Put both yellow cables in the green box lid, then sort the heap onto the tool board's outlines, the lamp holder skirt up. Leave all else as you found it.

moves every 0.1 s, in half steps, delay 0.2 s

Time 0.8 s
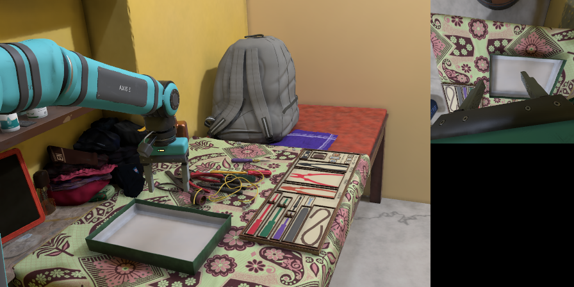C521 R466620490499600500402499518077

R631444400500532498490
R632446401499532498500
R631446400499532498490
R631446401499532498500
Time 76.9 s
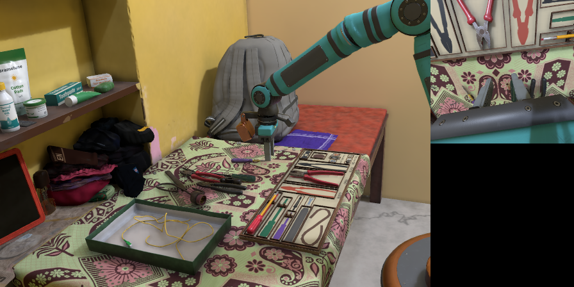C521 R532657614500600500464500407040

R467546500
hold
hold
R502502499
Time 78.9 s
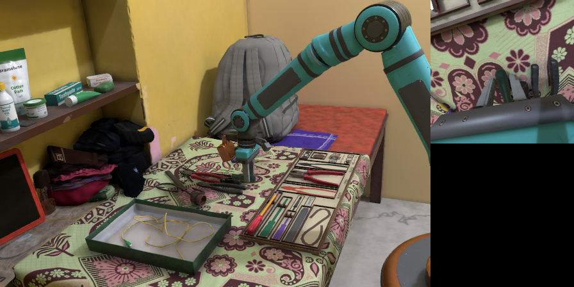C521 R516677615500600500453500412031

R502496499500500500494
hold
R502496499500500500494
hold
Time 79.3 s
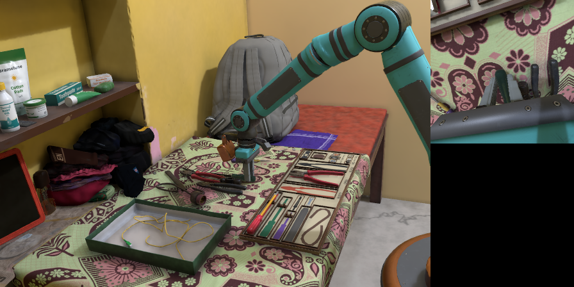C521 R516677615500600499453500412023

R502496499500500500494
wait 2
R499482498
R499466498503500501500
R499442498
R502430499
R502432499
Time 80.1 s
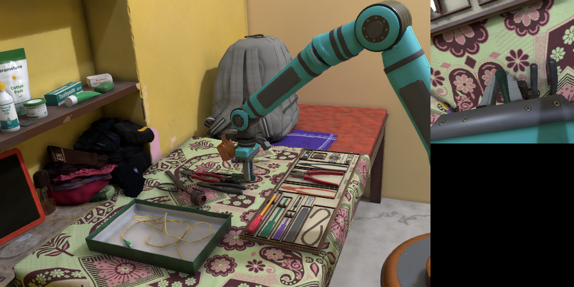C521 R516675615500600500453500412023

R502444499
R502464499
hold
hold
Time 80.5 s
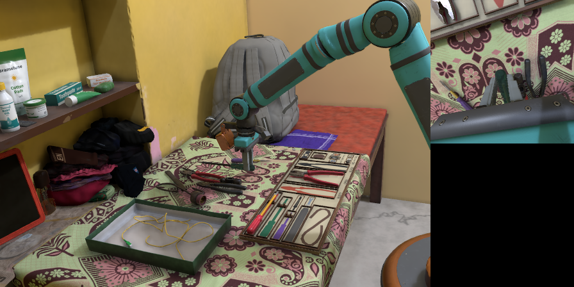C521 R516664614500600500453500412023

hold
R502476492500502500500
R503458480501508502500
R505454438501528502500
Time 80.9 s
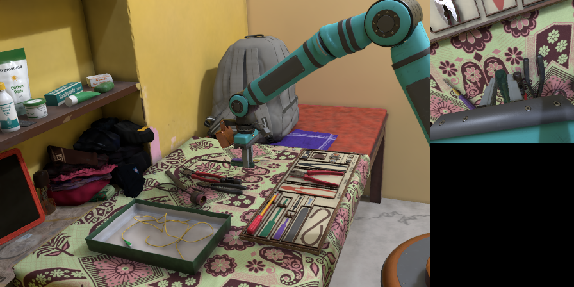C521 R516663615500600500453500412023

R506468396501550502500
R509484355500570500500
R509494334500580500500
R511496325499584501500
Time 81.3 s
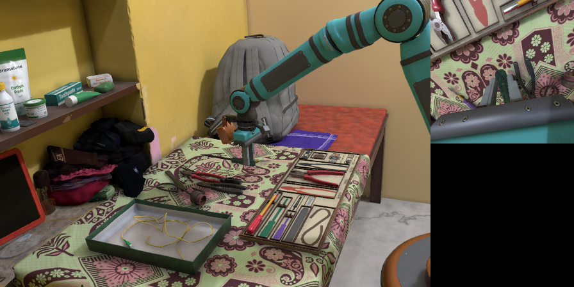C521 R517658601500600501434501425023

R511496322499586501500
R510496324499586502500
R510496322499586502500
R512498323497586501500
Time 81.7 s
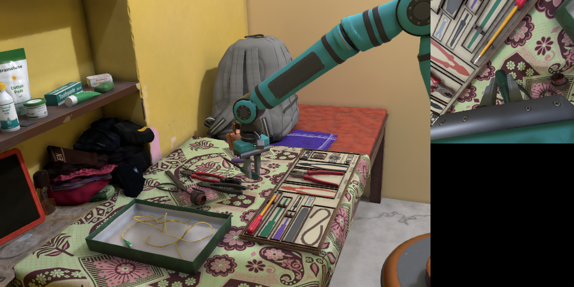C521 R518657576500600501409500459023

R510498323498586500500
R511500326498584500500
R509506332498580500500
R509526364500566500500
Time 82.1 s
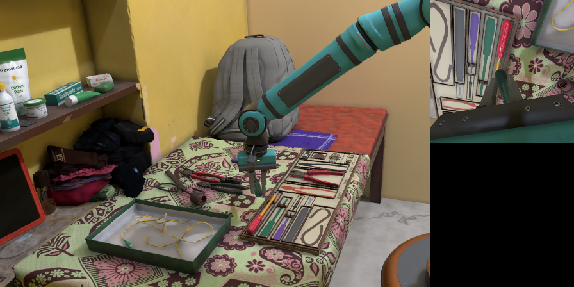C521 R519658547500600501400500507023

R509550401498548500500
R503564444498528501500
R502566473
R500550491
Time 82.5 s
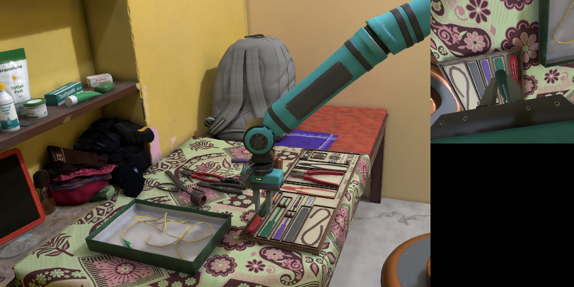C521 R521663526500600501409500541023

R501536497
R502526499
R502520499
R502512499
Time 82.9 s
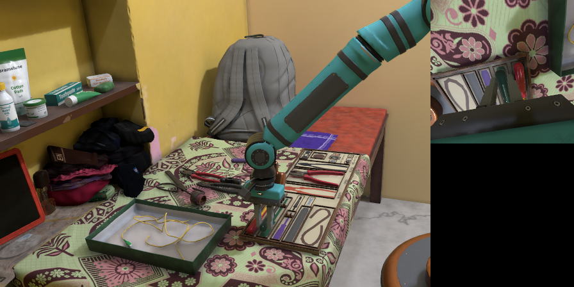C521 R521672524500600500410500545023

hold
R502500499500500500500
hold
hold
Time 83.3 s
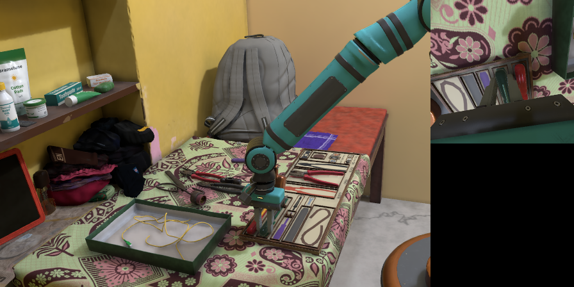C521 R521674524500600501410500544023

hold
R502498499498500501510
R502498499498500501507
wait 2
R501486497
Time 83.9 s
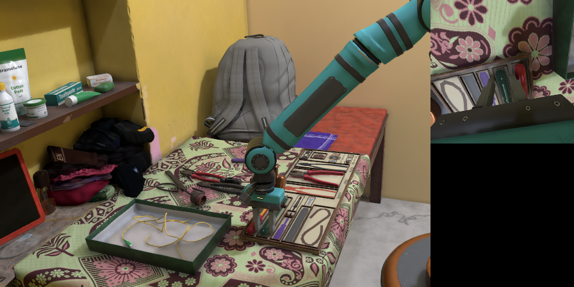C521 R521674524500600501410500544030

R501464497
R496436509500496500500
R488408526500486500500
R475408562500468500500
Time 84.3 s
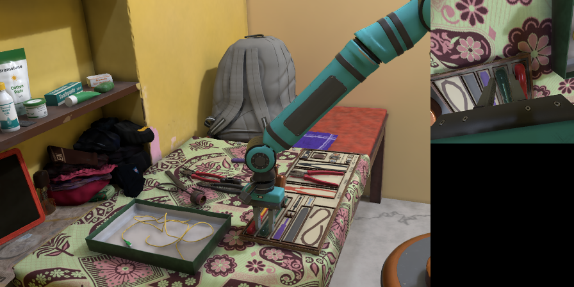C521 R521673524500600500410500545030

R458432599500448500500
R444464631500432500500
R437486649500424500500
R435496653500420500500
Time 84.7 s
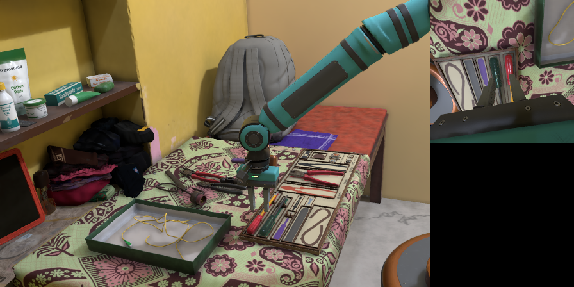C521 R517659532500600500405500531030

R436496655500420500500
R434498655500418502500
R434498657500420502500
R435498657502420500497
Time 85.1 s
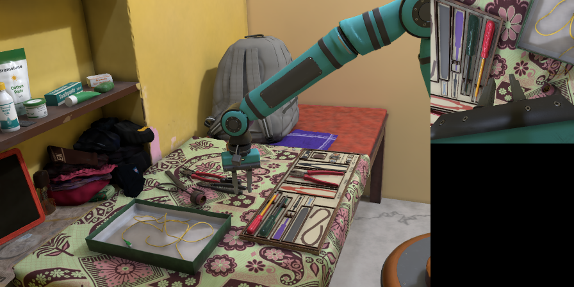C521 R505657559501600499402500482030

R435498657502420501497
R439510646502424501500
R447530628502432501500
R460548594502450501500
